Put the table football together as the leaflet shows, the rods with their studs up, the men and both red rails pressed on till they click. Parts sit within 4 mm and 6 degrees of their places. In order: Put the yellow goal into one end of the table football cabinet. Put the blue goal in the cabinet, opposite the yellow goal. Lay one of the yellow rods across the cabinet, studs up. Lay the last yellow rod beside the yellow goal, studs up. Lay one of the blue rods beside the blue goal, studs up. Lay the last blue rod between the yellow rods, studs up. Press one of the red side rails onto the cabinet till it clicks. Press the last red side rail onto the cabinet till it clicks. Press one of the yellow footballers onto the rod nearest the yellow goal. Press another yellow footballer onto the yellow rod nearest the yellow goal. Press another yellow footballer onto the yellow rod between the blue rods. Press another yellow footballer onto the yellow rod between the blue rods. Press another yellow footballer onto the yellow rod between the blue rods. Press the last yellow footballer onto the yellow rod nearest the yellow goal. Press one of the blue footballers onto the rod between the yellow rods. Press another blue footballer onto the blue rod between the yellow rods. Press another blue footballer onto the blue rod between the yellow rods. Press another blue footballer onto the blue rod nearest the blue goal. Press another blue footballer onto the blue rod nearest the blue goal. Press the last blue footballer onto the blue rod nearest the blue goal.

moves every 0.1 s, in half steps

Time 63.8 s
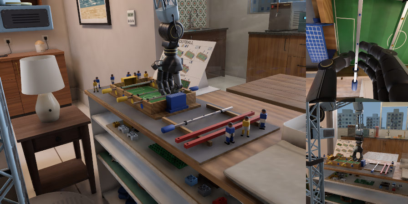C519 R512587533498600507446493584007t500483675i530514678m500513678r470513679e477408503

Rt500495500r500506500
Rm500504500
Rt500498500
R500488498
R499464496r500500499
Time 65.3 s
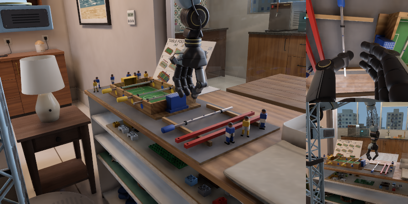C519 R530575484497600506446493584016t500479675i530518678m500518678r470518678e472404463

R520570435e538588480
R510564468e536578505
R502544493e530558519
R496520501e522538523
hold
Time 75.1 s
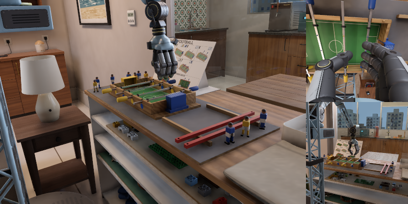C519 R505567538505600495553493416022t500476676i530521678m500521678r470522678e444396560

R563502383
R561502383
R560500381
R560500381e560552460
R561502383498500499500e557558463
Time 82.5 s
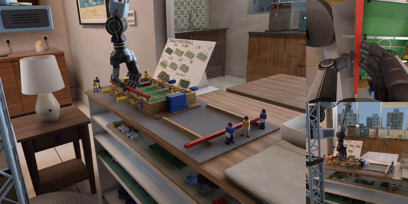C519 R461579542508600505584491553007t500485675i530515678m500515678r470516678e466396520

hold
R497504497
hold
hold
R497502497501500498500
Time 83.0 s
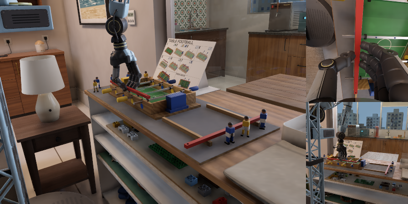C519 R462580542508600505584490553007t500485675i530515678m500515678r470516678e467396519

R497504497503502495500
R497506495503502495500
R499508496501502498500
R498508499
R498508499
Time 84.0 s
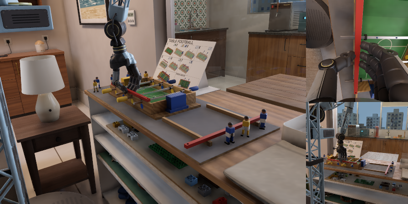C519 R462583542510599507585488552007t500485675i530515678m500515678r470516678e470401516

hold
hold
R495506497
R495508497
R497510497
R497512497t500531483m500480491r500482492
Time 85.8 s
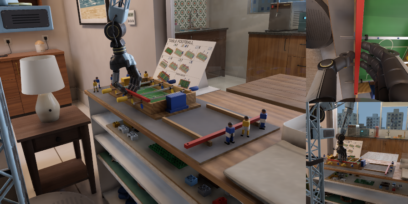C519 R462584541510599507585487552011t500483675i530517678m500518678r470518678e471402516

R498496499t500499500i500501500m500501500r500501500
R499474496500496500500t500496500i500504500m500504500r500504500
R504448491498490500500t500496500
R524428471498482500500i500502500m500502500r500502500
R547426449498476500500t500497500
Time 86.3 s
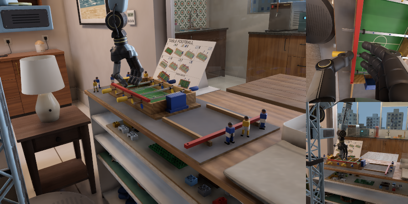C519 R465572538510599507579488560019t500479675i530521678m500521678r470522678e464390516

R568442427498472500500r500499500
R581462415496468501500t500498501i500501500
R587482412497466503500
R585492412497464503500
R584498410498460500500
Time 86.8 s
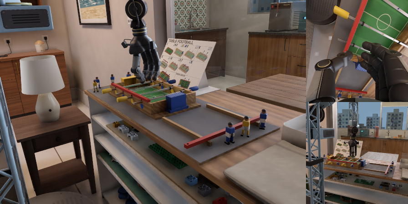C519 R487564516506600507557491582021t500477676i530522678m500521678r470521678e458380500

R585500412498458500500r500501500
R585502412498460500500
R585504412498458500500e531538453
R585502412498458500500
R583502415500458500500
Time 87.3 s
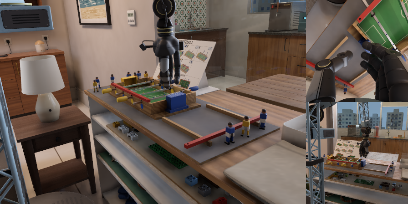C519 R510564493502600507521493598021t500477676i530522678m500521678r470522678e462385481

R584502416500458500500
R585502414500458498500
R585502414500458498500
R585504414500458500500
R585508414502460500500e537578449
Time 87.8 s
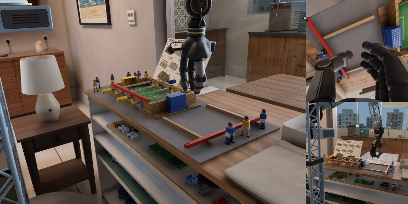C519 R533564470499600507482493598021t500477676i530522678m500521678r470522678e466395460

R585516414502462500500e539588453
R583528415502464500500
R579544420501468498500
R564572434500472498500
R546590453500474498500
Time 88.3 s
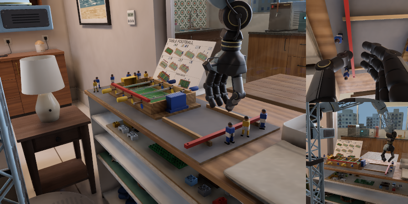C519 R554576450495600507453491588021t500477676i530522678m500521678r470522678e473418444

R523586478500482498500
R506566492500488498500
R497534503
R495512503
hold
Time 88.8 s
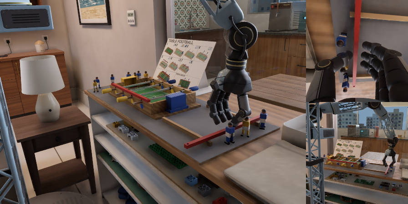C519 R556587448495600507446492584021t500477676i530522678m500521678r470522678e477431442

hold
hold
hold
R499500502
R499498502
hold
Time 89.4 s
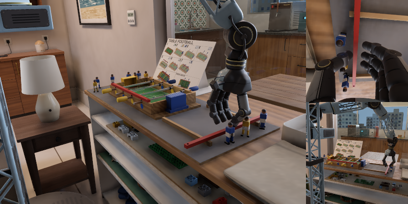C519 R556587448495600507446492584021t500477676i530522678m500521678r470522678e477431442

hold
hold
R500518498502500500500
R501532498
R500538498
R500530498
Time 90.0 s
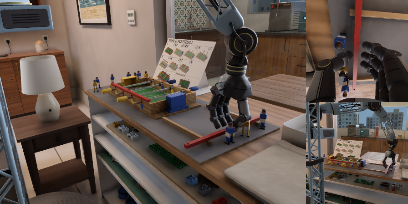C519 R556592448495600508446491584021t500477676i530522678m500521678r470522678e478436442

R498516500
R498506499
hold
hold
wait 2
Rt500504500i500497500m500496500r500497500
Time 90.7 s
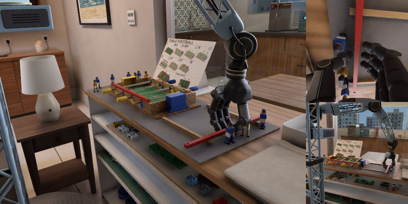C519 R556594448496600508446491584021t500477676i530522678m500521678r470522678e478438442

Rt500506500i500495500m500495500r500496500
Rm500495500r500496500
Rt500506500i500495500m500494500r500496500
Rt500506500i500495500m500494500r500496500
Rt500500499i500495500m500500499r500496500
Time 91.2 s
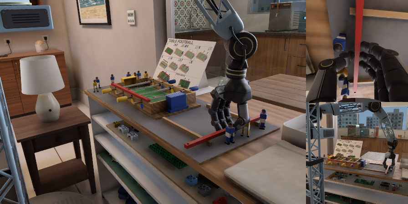C519 R556594448496600508446491584010t500482677i530516679m500516679r470517678e478437442

Rt500503499i500499500m500497499r500501500
Rt500515493i500494497m500491496r500494497
Rt500528486i500488494m500485494r500488495
Rt500535480i500482492m500480492r500482493
R498486500500502500500t500534481m500480492
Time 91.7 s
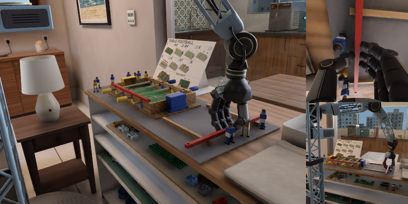C519 R556594448495600508446491584008t500484675i530515678m500515678r470516677e478438442

R498464500500506500500
R491438515500514500500r500483493
R481422538498520500500
R472424567498526500500
R464442592498530500500
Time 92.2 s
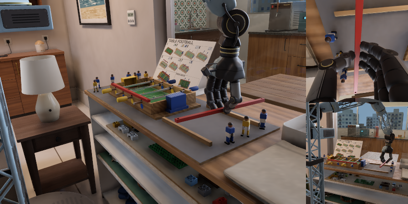C519 R552577458497600507462492592007t500484675i530515678m500515678r470516677e475421447

R458464602498534500500
R459480607498536500500
R458490608500538500500
R458496608500540500500
R457498604500542500500
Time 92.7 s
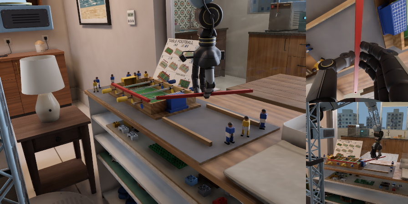C519 R542573487500600507496493600007t500484675i530515678m500515678r470516677e475406469

R459500606500542500500e514500618
R459500606500542500500
R459500606500542502500
R459500604500542500500
R458500604500542500500
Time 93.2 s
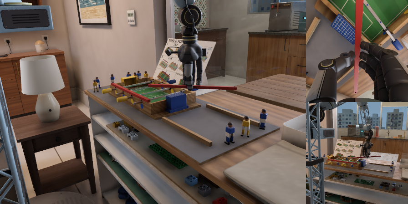C519 R531573515503600506534493594007t500484675i530515678m500515678r470516677e473400495

R459500606500540500500
R459500606500540500500
R458500608500540500500
R458500608501538498500
R458502608501536498500
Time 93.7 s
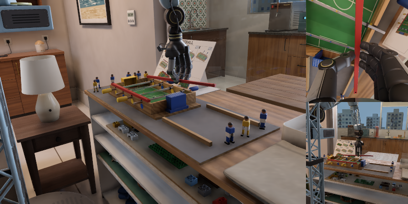C519 R521573544506600506566492575007t500484675i530515678m500515678r470516677e467398522

R458504608502534500500
R458508610502532500500
R458514608502528500500t500532482
R465520588501522498500
R477528555501514498500
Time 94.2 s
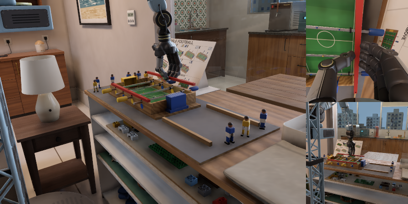C519 R511577571508600505583491556007t500484675i530515678m500515678r470516677e457400547

R488526524500508500500
R495514505
hold
hold
hold
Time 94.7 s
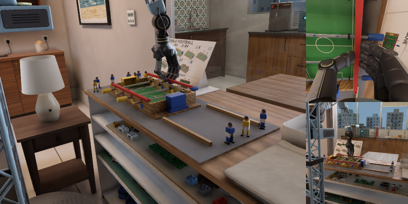C519 R510579573507600505584491554007t500484675i530515678m500515678r470516677e456403551

R500502498
hold
R499502496
hold
hold
hold
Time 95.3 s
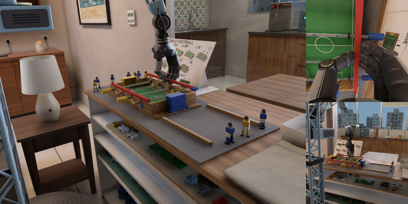C519 R511580573507600505584491554007t500484675i530515678m500515678r470516677e456403551

R501500496501502498500
R502502493503504495500r500482492
hold
R497504497
R498506499
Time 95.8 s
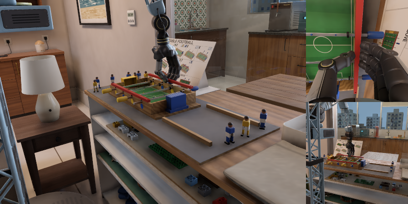C519 R511580572510599506584489552007t500484675i530515678m500515678r470515677e457403549

R498508499
R498508499
R498510499
R498510499
R498508499
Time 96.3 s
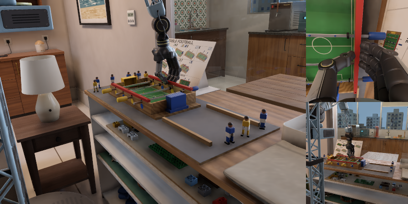C519 R511583572510599506584489552007t500484675i530515678m500515678r470515677e458405550

hold
hold
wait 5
R498502499
R498506499
R498508499
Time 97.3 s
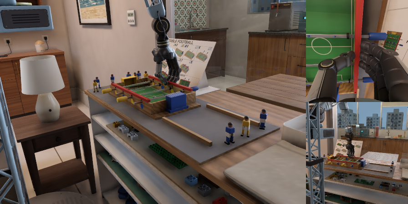C519 R511583572510599506584489552007t500484675i530515678m500515678r470515677e459405550

R500510498
R500512498
R498514499t500531483i500482492
R498518499
R500520498
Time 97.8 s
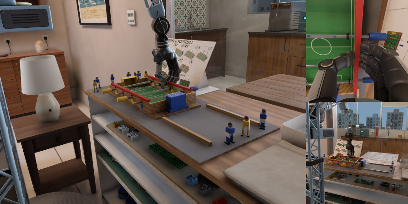C519 R511583572510599506584488552007t500484675i530514677m500515678r470515677e459406550

Rt500533482i500483493r500484494
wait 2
R499514496t500518492i500491497m500490496r500492497
R500510498t500499500i500499500m500499500r500499500
R500508498i500501500m500501500r500501500
R497506497
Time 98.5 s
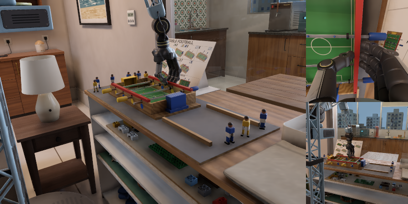C519 R511584572510599506584489552011t500482676i530516678m500516678r470517678e459406550

R497504497t500500499i500501500m500501500r500501500
R498496499t500499500i500501500m500501500r500501500
R500476498t500495500i500504500m500505500r500504500
R500454498t500494500i500505500m500505499r500506500e484492517
R498446499i500504500m500504500r500504500e480486518
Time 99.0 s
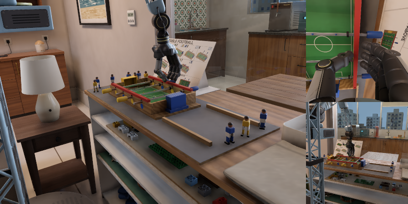C519 R511577572510599506584488552020t500478675i530520678m500521678r470522678e456402550

R496454499t500498500r500501500
R498474499
hold
hold
hold
hold
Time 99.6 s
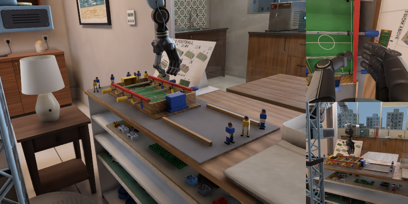C519 R511572572510599506584489552023t500476675i530522678m500522678r470522678e453397549

hold
Rt500497502i500505502m500503501r500505502
Rt500480507i500523505m500519505r500526506
Rt500461507i500558503m500544505r500561502
Rt500444501i500581488m500558499r500585485
Rt500450495i500570480m500549494r500566481
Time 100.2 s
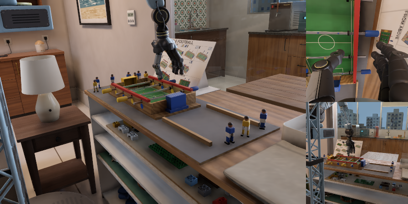C519 R511572572510599506584489552095t500443683i530575683m500562684r470579682e453397550

Rt500466494i500540482m500529494
Rt500482495i500516490r500516489
Rt500491497i500514489r500514489
hold
R490502509500502500500t500501499m500497500
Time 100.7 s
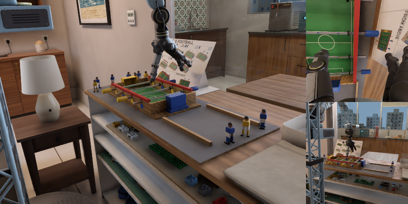C519 R511572572510599506584489552152t500409677i530622659m500591678r470623659e453397549

R474500527500504500500t500505499m500493500
R454500553500508500500t500509499m500490500
R435500577500512498500t500510499m500490499
R424502590500516498500t500509499m500490499
R420502597501518498500t500508500m500490500
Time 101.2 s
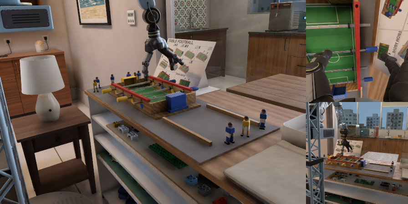C519 R498572588510599505589488544133t500421676i530625657m500576678r470625657e442397563

R419502595501520498500t500507500m500490500
R419500595501522498500t500506500m500489500
R420502597501522498500t500507500m500489500
R420504597501520498500t500507499m500489500
R421508595500518498500t500508499m500489500e403556587
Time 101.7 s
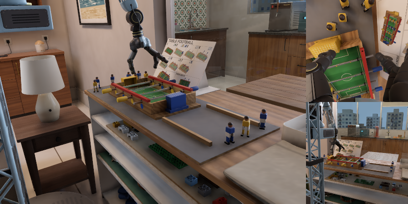C519 R478573614513599504596486526107t500430676i530625657m500560678r470625657e417399584

R423512592500518498500t500508499m500488500e405562580
R435520577501514498500t500508500m500488500e432562563
R459528548502508500500t500509500m500488500e470560543
R482526519t500509500m500488500
R495514505t500510500m500488500
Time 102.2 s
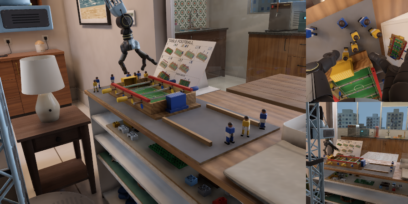C519 R464578630514599503598486516078t500442676i530625657m500543678r470625657e398408597

Rt500509500m500488500
Rt500510500m500489500
Rt500511500m500495500
Rt500512500m500496500
Rt500512500
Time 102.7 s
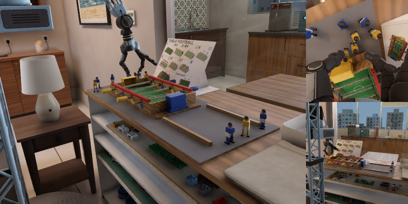C519 R464578631514599503598486516050t500456676i530625657m500530678r470625657e398408597

Rt500512500m500498500
Rt500501500m500498500
Rt500508498i500497503m500484496r500497503
Rt500502500i500499500m500499500r500500501
Rt500504500m500503501
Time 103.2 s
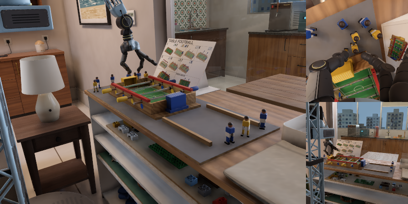C519 R464578630514599503598486516030t500467675i530624658m500520676r470624658e399408597

Rt500503501i500501499r500501499
R497510497i500505496
R497522497i500505496
R497534497500498498500r500502498
R498542499t500501500
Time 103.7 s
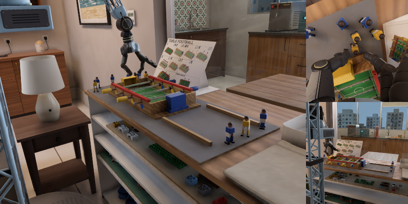C519 R464582630514599503598486517034t500470676i530624657m500527678r470623659e400411598

R498540499500498500500
R500530498
R498518499
R496508499
hold
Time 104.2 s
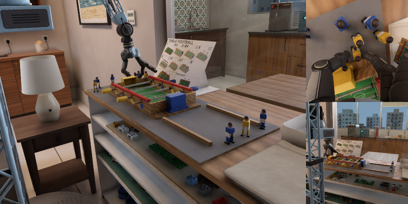C519 R464589630514599503597486517034t500470676i530623658m500527678r470623659e402416600

hold
R500500498m500499500r500502498
Rt500504500m500496500
Rt500505500m500495500
Rt500505500m500495500
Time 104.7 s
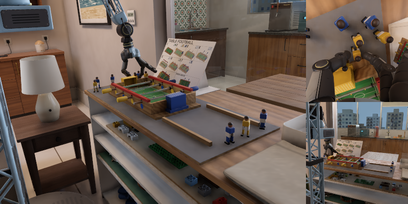C519 R464589630514599503597486517029t500473676i530623658m500524678r470622659e403416600

Rt500505500m500494500
Rt500505500m500495500
Rt500505500m500494500
Rt500501500m500498500
Rt500507497i500499500m500487495r500501499
